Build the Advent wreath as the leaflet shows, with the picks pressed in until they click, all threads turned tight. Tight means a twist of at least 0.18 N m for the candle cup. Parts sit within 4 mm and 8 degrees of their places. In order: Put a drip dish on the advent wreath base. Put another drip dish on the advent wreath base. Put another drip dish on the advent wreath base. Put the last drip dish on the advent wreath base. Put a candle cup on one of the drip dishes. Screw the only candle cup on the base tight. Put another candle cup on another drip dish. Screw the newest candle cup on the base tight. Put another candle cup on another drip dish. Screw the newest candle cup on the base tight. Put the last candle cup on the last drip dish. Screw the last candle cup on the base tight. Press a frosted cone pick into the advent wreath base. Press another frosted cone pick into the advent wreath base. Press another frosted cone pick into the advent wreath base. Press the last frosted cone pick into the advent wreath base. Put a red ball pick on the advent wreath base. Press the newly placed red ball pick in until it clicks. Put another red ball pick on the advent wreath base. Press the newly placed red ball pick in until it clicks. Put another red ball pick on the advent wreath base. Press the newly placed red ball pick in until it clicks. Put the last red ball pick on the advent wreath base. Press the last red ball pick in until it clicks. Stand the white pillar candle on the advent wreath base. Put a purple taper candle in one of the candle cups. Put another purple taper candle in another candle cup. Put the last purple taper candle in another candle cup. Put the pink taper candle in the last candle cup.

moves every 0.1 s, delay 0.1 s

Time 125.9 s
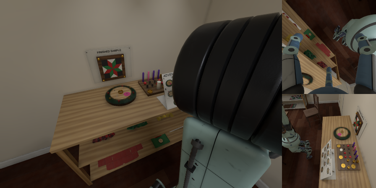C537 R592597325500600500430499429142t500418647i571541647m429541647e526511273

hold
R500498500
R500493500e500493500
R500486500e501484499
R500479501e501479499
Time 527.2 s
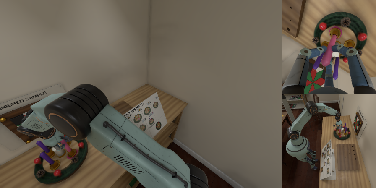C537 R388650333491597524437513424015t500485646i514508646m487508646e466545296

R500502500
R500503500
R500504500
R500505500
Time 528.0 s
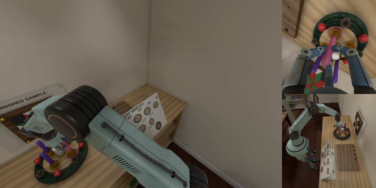C537 R388653333491597524437513424015t500485646i514508646m487508646e465546296

R500506500
R500505500
R500505500i486491492m515493492
R500500500
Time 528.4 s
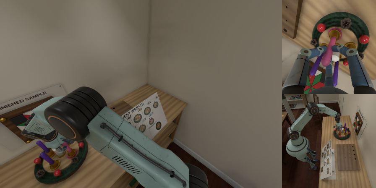C537 R388655333491597524437513424015t500485646i514508646m487508646e464547296

hold
hold
hold
hold
hold
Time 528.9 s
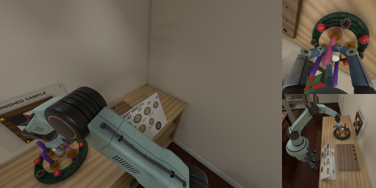C537 R388655333491597524437513424016t500485646i515508646m487508646e464547296

Rt500507497i491495495m510495495
Rt500502499i498499499m502499499
Rt500498500i501501500m499501500
Rt500496500i503501500m497502500
Rt500493500i505503500m494503500
Rt500480500i518510500m481510500
Rt500476500i520512500m478512500
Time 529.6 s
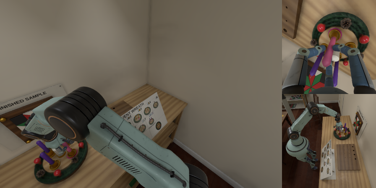C537 R388655333491597524437513424026t500479646i519510646m483510646e464547296

Rt500481500i516510500m483510500
hold
hold
R500497500
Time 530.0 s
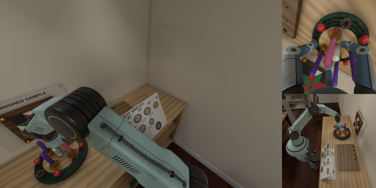C537 R388655333491597524437513424068t500457646i537521646m464521647e464547296

R501489500
R502479500
R505468498
R509462496498500499500
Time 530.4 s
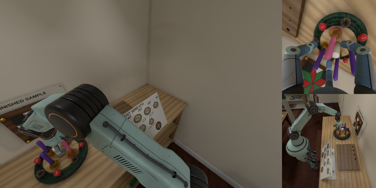C537 R389647333491597524437513424070t500457646i537521646m463522647e467543295

R517461493495500498500
R524465490492500496500
R531472487489499495500
R536480485488499495500
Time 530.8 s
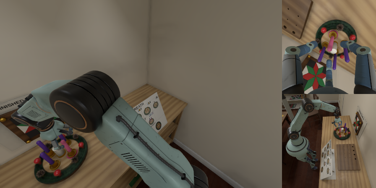C537 R397633329494599515437508423070t500457646i537521646m463522647e474535294

R539486484489500496500
R540490483491500496500
R540492483494500497500
R537493484
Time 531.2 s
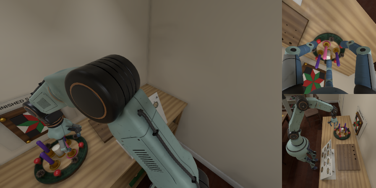C537 R416627321499600501438500422070t500457646i537521646m463522647e489524292

R528495488
R519497491
R508499496
hold
